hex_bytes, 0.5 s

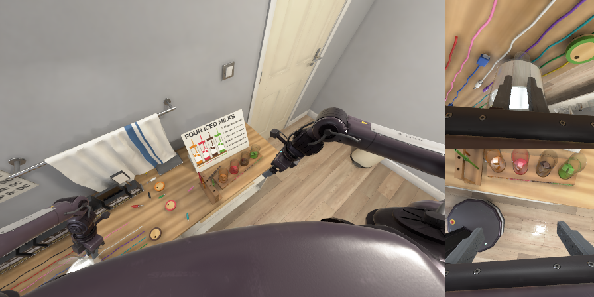R 211 549 304, -19 97 17, 64 0 77, 110. L -566 794 -1, -18 86 -48, 93 0 -36, 22. Base. Camera 883, 0 82 58, 100 0 0

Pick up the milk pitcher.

7FD8038008008008000007B880477E8037EE7FFFFF800800800
